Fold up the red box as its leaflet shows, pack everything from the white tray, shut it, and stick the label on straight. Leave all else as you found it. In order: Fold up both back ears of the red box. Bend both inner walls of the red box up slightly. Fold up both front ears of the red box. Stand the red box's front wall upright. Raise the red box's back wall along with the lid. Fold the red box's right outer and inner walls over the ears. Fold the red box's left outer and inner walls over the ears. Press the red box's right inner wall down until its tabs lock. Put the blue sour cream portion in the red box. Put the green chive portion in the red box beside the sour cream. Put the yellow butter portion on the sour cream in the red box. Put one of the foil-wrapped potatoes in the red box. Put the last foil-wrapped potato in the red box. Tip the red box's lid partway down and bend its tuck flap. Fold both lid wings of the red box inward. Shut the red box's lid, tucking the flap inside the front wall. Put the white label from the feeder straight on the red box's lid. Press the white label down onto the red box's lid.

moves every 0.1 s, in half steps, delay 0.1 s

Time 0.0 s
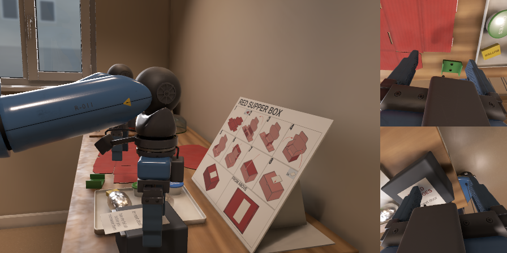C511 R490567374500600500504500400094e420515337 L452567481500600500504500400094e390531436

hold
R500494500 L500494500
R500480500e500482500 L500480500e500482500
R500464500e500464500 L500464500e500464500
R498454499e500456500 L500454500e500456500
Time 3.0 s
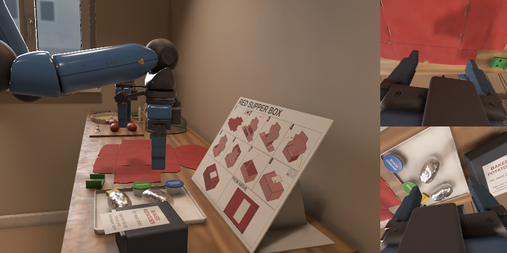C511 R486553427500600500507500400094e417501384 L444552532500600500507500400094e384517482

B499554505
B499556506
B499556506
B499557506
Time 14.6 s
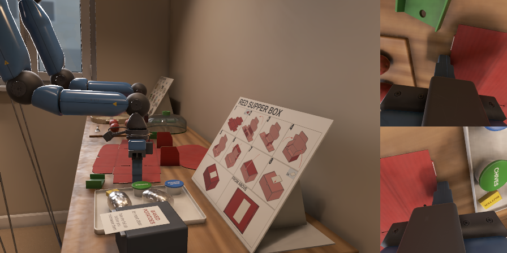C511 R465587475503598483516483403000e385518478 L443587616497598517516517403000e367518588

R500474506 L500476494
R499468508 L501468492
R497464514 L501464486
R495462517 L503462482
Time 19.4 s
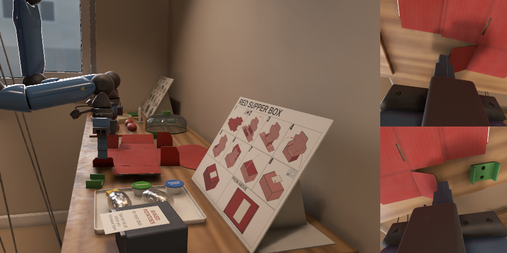C511 R434575496502600491516491402000e358523476 L420575586498600509516509402000e341523582

R504534467536500506500 L494532532464500494500
R500546483536500506500 L495546517466500493500
R498540506535500505500 L500542494466500493500
R497526525535500505500 L505526476465500495500
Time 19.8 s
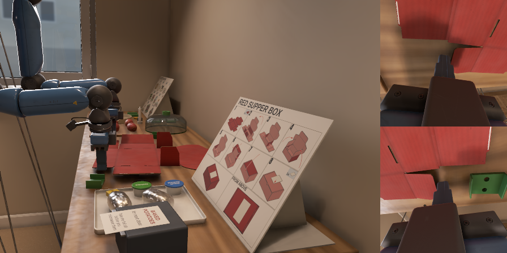C511 R435583491497598519516519403000e357523476 L419583591503598481516481403000e340523582

R497498529535500505500 L505498472465500495500
R495474530535500505500 L505474470464500494500
R494466536533500504500 L506466464466500493500
R492470542526500504500 L505470459474500496500
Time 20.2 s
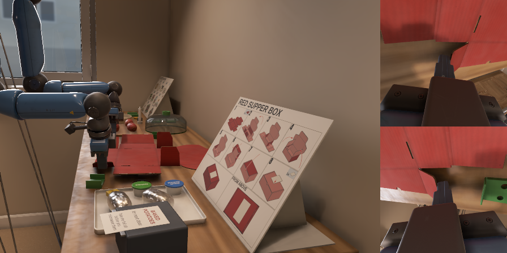C511 R434581497493590544515544412000e358523475 L420581585507589456514455412000e341523583

R495470539508500501500 L505470459492500499500
R493476538490500498500 L507476460510500502500
R492482542480500496500 L505482459520500504500
R491488544477500497500 L506488457525500503500
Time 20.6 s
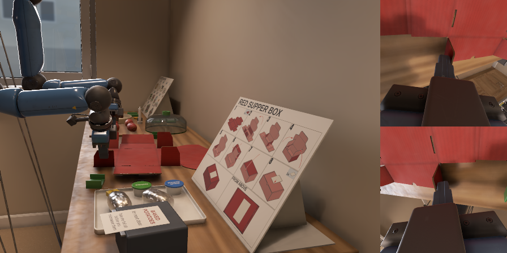C511 R433575506493589545515546412000e357523475 L421575576507589455514454412000e340523582

R491498544482500497500 L506498457518500503500
R494508543490500498500 L506508457510500502500
R495516541496500500500 L507516460
R494522536 L506522464
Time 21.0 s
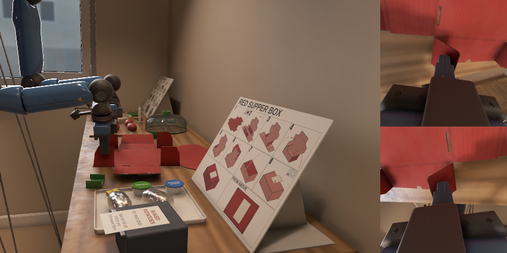C511 R431576516495594534515534407000e356523476 L423576567506594466515466407000e340523582

R495528530 L504528469500500500500
R497530525 L503532475
R497532518 L503532482
R498528510 L502528490
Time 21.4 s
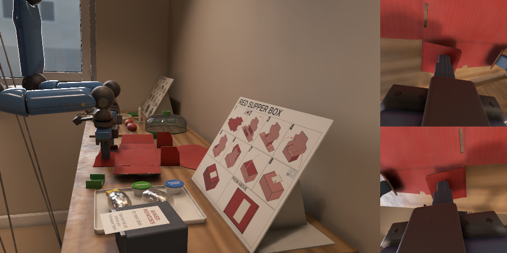C511 R430582522495594534515534407000e357523476 L424582560505594466515466407000e341523582

R500518506 L500518494
R499506502
hold
hold
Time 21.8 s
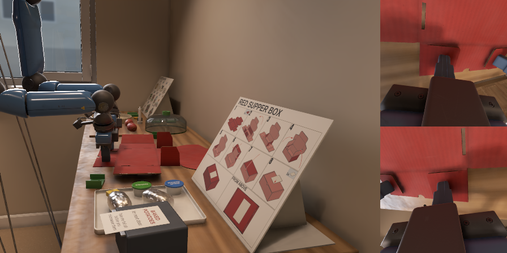C511 R430585523495594534515534407000e358523476 L424585559506594467515466407000e341523582

R500482494 L498482506
R501456486500500500500 L497456514
R504438474496500499500 L496438526504500501500
R506432464492500499500 L494432536507500503500
